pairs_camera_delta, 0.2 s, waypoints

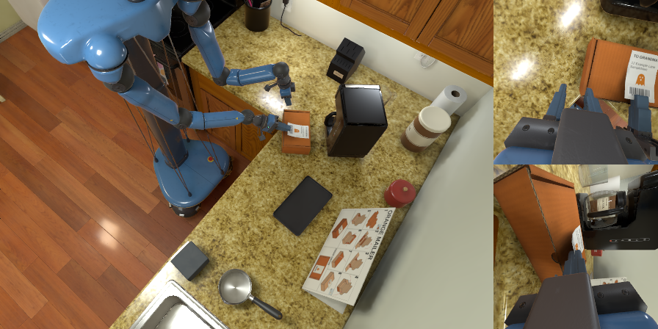R 210 -185 1621, 93 22 29, 35 -39 -85, 0. L 220 -337 1657, 27 44 85, -7 89 -44, 36. Base. Camera 1458, 2 -44 -90

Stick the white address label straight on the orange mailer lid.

R: position x=-1 y=+2 z=+4 rotation rx=-0.1 ry=-0.2 rz=+0.1 grip=-1 | L: position x=+0 y=+0 z=+0 | base forward=+0 left=+0 turn_left=+0.0
